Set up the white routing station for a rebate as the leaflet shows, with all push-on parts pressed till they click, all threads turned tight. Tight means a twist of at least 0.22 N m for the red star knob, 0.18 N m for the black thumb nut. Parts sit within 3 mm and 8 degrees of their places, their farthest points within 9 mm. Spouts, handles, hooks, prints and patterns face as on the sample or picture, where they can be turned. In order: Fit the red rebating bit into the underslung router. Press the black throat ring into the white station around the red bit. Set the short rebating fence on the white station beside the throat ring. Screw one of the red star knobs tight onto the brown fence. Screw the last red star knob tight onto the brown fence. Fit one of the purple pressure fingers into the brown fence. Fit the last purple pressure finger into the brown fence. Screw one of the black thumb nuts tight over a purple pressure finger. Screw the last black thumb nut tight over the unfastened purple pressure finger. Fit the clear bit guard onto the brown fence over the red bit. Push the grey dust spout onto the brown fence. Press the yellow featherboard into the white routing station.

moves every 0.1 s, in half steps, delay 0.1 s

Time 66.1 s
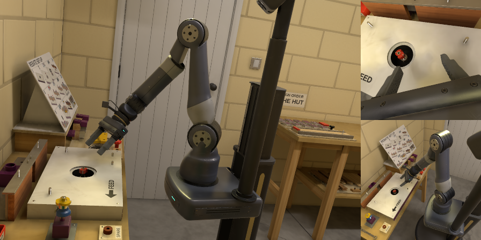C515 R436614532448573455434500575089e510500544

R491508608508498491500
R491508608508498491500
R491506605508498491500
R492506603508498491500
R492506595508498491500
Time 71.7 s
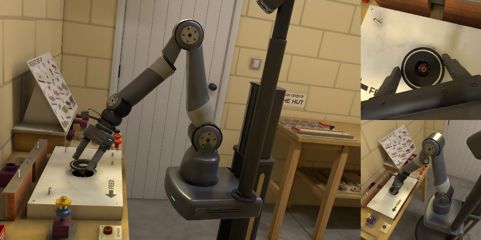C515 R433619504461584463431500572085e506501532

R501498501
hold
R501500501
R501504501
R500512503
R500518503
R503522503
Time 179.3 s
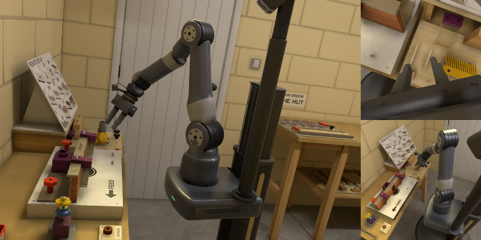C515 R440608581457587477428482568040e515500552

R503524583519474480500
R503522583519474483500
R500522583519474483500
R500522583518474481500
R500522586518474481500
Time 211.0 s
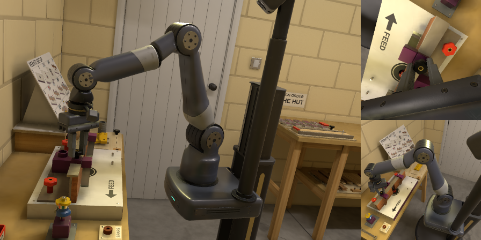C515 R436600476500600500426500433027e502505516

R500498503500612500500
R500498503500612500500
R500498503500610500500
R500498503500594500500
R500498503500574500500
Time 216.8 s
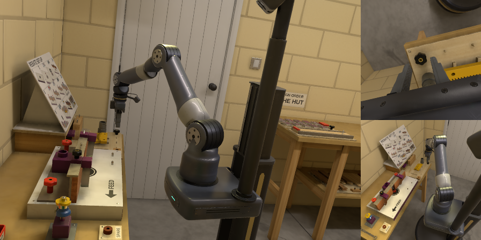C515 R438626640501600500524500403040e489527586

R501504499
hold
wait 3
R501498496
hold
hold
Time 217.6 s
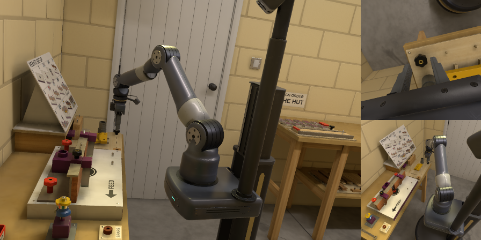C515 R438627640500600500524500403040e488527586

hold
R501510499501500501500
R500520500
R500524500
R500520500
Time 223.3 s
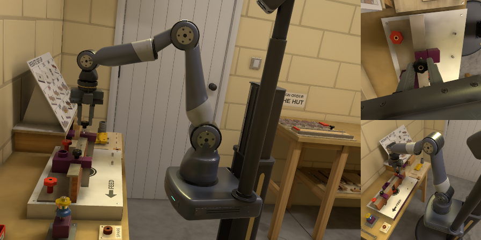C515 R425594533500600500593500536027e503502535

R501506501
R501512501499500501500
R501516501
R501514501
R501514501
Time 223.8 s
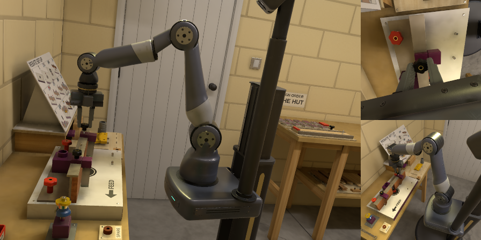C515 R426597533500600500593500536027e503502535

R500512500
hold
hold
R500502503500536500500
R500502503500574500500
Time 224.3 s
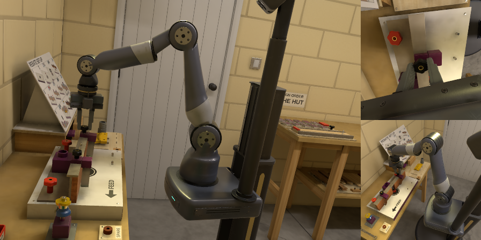C515 R426598533500600500594500533027e502503535

R500502503500598500500
R501502501500608500500
R501502501500612500500
R500502503500614500500
R500502503500612500500
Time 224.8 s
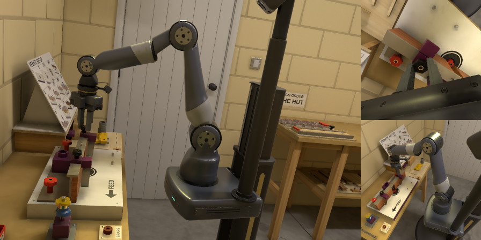C515 R426598533500600500576500435027e502503535

R500502503500614500500
R500502503500614500500
R500502503500614500500
R500502503500612500500
R500502503499612501500
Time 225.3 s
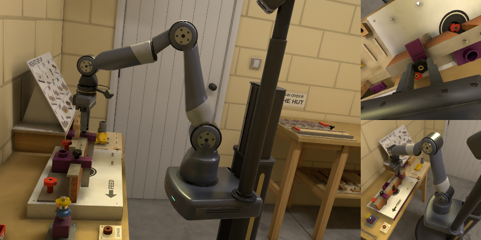C515 R426598533500600500492500400027e502503535

R500502503499614501500
R500502503499614501500
R500502503499614501500
R500502503499614501500
R500502503499614501500
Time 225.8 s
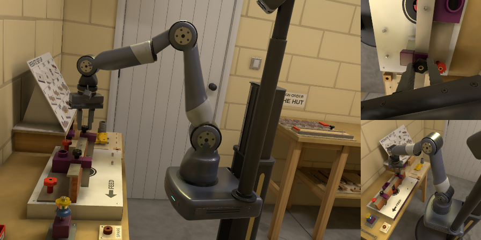C515 R426598533500600500410500457027e502503535

R500502503499612501500
R500502503499614501500
R500502503500614500500
R500502503500614500500
R500502503501612501500
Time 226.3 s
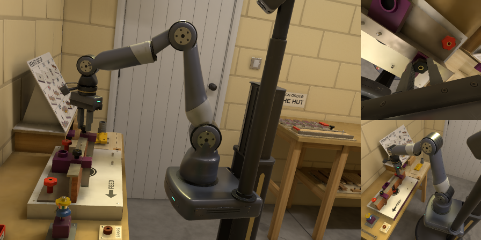C515 R426599533500600500418501557027e501503535

R500502503501602501500
R500502503500590500510
R500502503500556500507
hold
hold
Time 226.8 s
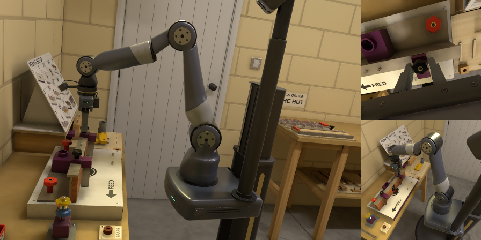C515 R425599533500600499476501597034e501503535

hold
hold
R501500501501454501500
R501500501501408501500
R503498500500390500500
R500498500500390500500
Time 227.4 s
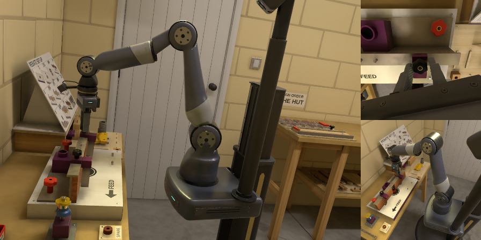C515 R425599533500600500438500578034e502503535

R500500500500388500500
R501500501500388500500
R501500501500386500500
R501498501500388500500
R500500500500388500500
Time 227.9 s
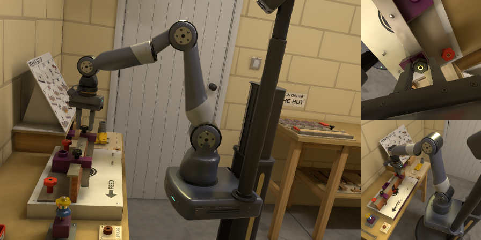C515 R425599533499600500400499495034e502503535

R500500500500388500500
R501500501501388499500
R501498501500388500500
R501498501500388500500
R501498501500388500500
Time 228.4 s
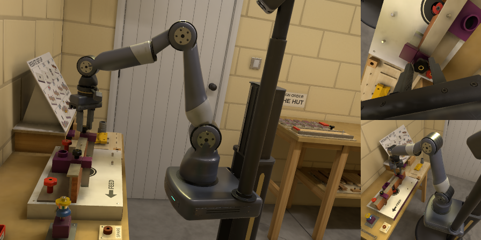C515 R425599533500600500453500412034e501503535

R501500499500388500500
R500500500500388500500
R501500501501386501500
R501500501501386501500
R503498500500388500500
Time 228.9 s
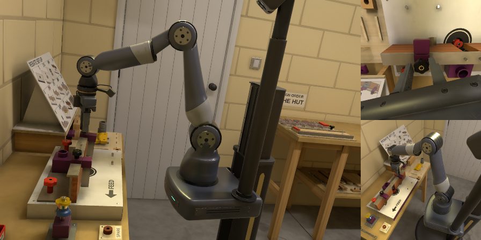C515 R425599533499600500562500422034e502503535

R500498500500390500500
R500500500500388500500
R501500501500386500500
R501500501500388500500
R501498501501388501500
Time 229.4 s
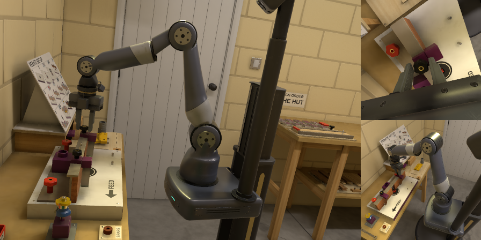C515 R425599533500600499600500504034e502503535

R501498501501388501500
R501498501500388500500
R500500500500390500500
R500500500500396500488
R501500501500434500500
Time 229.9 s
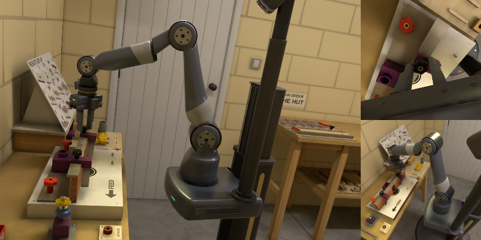C515 R425599533500600500547500588034e502503535

R501500501500474500500
hold
hold
hold
R501500501500500500490
hold
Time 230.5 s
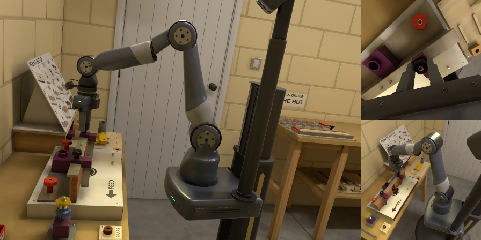C515 R425599533500600500518500598027e501503535

hold
R503500503500524500500
R503500503500552500500
R501500501500580500500
R501500501500600500500
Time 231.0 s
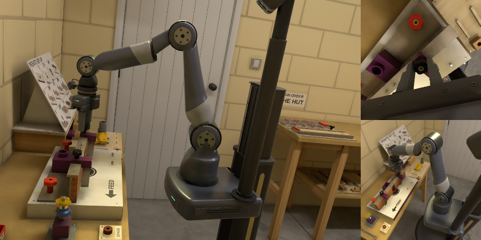C515 R425599533500600500536500593027e502503535

R501500501500610500500
R501500501500612500500
R501500501500614500500
R501500501500612500500
R501500501500612500500
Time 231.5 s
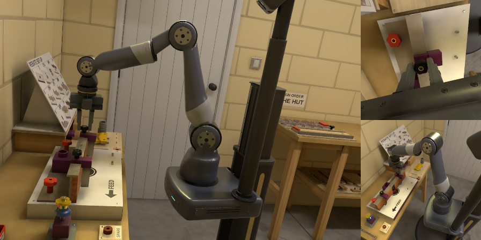C515 R426599533500600500598500521027e502503535

R501500501500612500500
R500500500500612500500
R500500500500612500500
R499500501499612501500
R499500501499612501500
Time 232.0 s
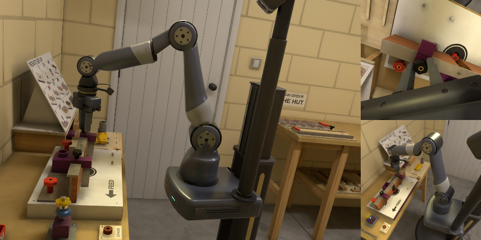C515 R426599533500600500567500426027e502503535

R499500501499614501500
R499500501499612501500
R499500501499612501500
R499500501499612501500
R500500503499614501500
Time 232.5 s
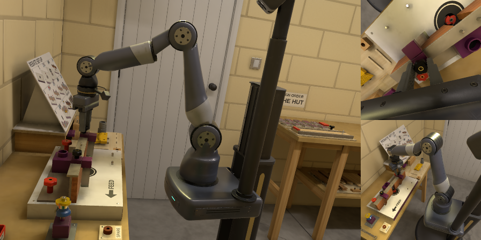C515 R426599533500600500470500405027e501503535

R500500503499608501500
R500500503499580501500
R500500503500552503500
R500500503500540503500
R500500503499538501500
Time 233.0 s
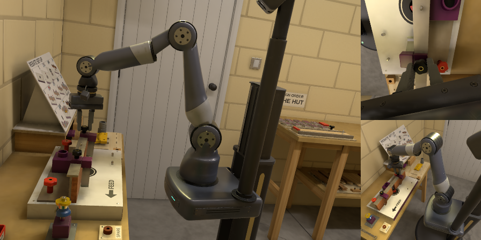C515 R426599532500600500409500458027e501503535

R500500503499538501500
R500500503500542503500
R500500503500568503500
R500500503499596501500
R501500504500610500500
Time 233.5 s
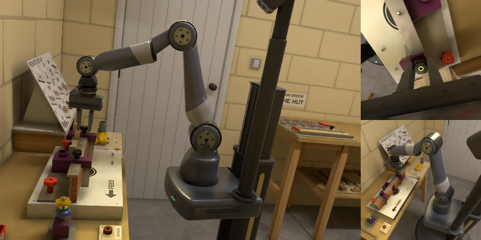C515 R426599532500600500400500501027e501503535

R501500504501606501500
R501500504501582501500
R501500504501554501500
R501500504501540501500
R501500504501538501500
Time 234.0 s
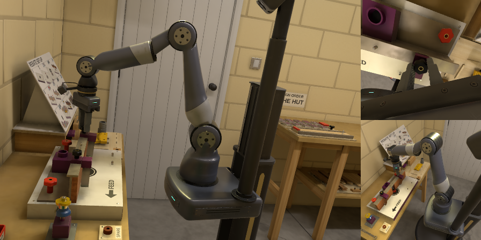C515 R425599532500600500432500573027e501503535

R501500504501536501500
R501500504501538501500
R501500504501544501500
R501500504501548501510
R503500503500532500507
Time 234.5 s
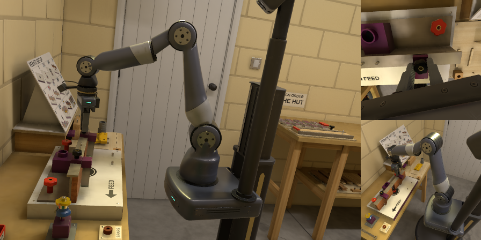C515 R425599533500600500464500593027e501503535

hold
hold
hold
hold
R500498500501454501500
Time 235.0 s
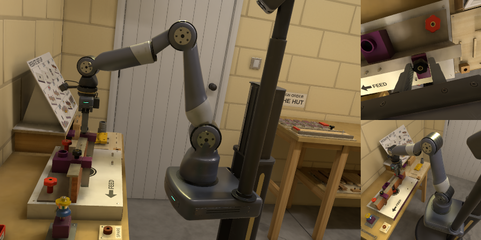C515 R426599533500600500477500597034e501503535

R500498500501408501500
R501500501500390500500
R501500501500388500500
R501500501500388500500
R501500501500390500500
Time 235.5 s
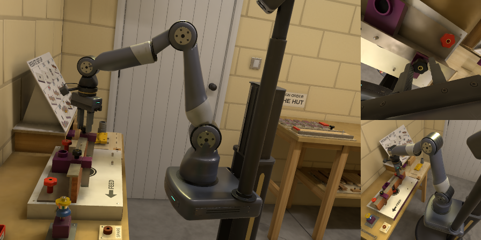C515 R426599533500600500412500547034e502503535

R501500501500388500500
R500498500500388500500
R500498500500388500500
R501500501500388500500
R501500501500388500500
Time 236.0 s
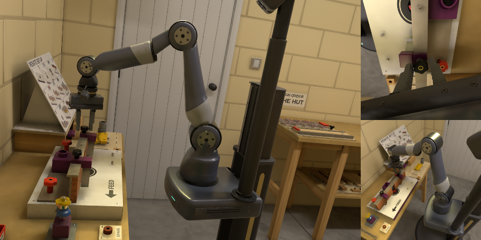C515 R425599533500600500415499447034e502503535

R501498501500388500500
R500498500501386501500
R500500500501388501500
R503500500501388499500
R501500501501388499500
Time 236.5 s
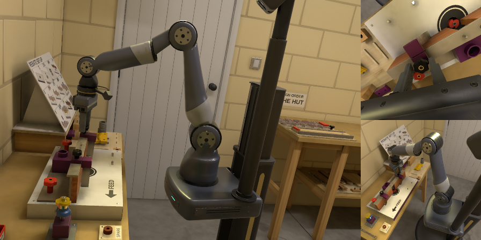C515 R425599533500600500504500400034e502503535

R500498500500388500500
R500498500500388500500
R501498501500388500500
R501500501500388500500
R501500501500388500500
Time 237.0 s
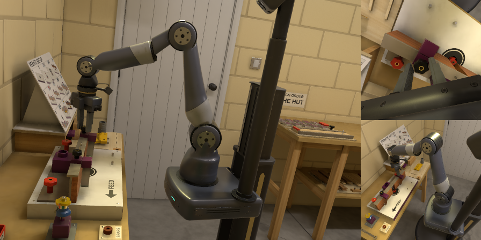C515 R425599533500600500588500453034e501503535

R501500501500386500500
R501498501500388500500
R500498500500390500500
R500500500501388501500
R501500501501388501500
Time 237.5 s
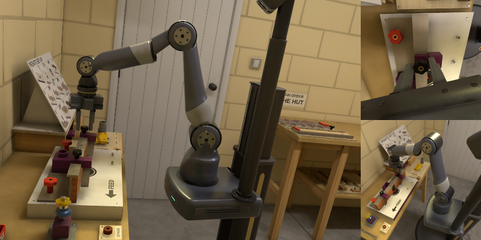C515 R425599533500600500585500553034e501503535

R501498501500388500500
R501498501500396500488
R500500500500434500500
R501500501500474500500
R501500501
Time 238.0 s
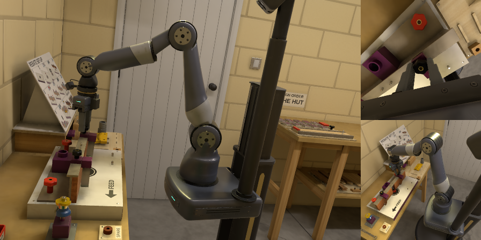C515 R425599533500600500519500598027e501503535

hold
R501500501500500500491
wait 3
R501500501500548500500
R503500503500594500500
R501500501500612500500
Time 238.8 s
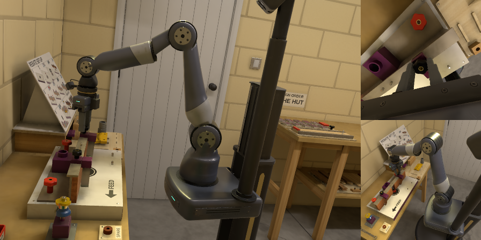C515 R425599533500600500531500595027e501503535

R501500501500612500500
R501500501500612500500
R501500501499612501500
R501500501499612501500
R501500501499612501500
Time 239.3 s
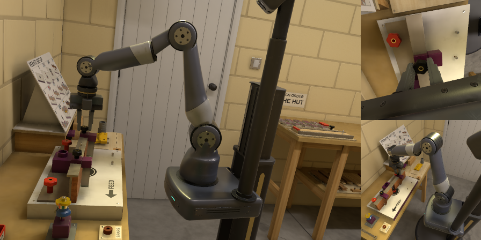C515 R426599533500600500598500522027e501503535

R500500500499614501500
R500500500499614501500
R500500500499612501500
R499500501499612501500
R499500501499612501500
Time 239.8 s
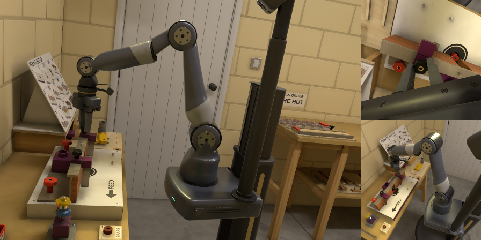C515 R426599533500600500567500426027e501503535

R499500501500612503500
R499500501500610503500
R499500501500612500500
R499500501500614500500
R500500503501612501500
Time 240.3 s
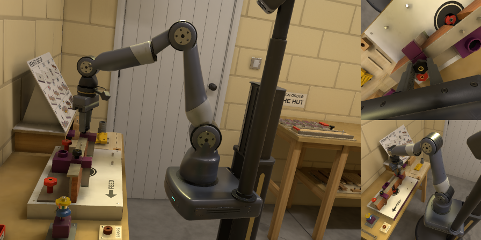C515 R426599533500600500469500405027e501503535

R500500503501612501500
R500500503500612500500
R499500504500612500500
R500500503501612501500
R500500503500612500500
